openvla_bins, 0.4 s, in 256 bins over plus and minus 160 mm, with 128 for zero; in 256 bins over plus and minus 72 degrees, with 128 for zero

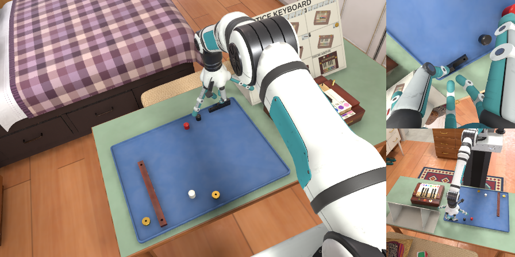R 96 -115 1074, 20 60 78, -38 -68 63, 22, tips 0 -18 146, 112 -37 130, 11 16 146, -12 16 146, -113 -37 129. Base. Camera 826, -13 -63 -77

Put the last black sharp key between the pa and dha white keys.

131 137 141 128 128 127 23 128 124 130 130 128 126 129 130 130 127 128 130 126 127 127 128 128 128
